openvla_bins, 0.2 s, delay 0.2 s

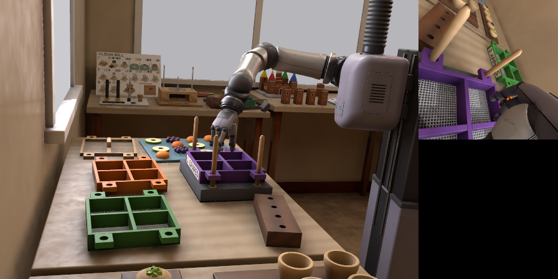R 40 33 1183, -6 97 22, -49 16 -86, 59, tips 12 -10 104, 13 88 104, 5 37 65, -8 34 55. Base. Camera 420, 7 -97 -25

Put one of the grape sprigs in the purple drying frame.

127 124 129 128 128 128 191 128 128 128 128 128 128 128 128 128 128 128 128 128 128 128
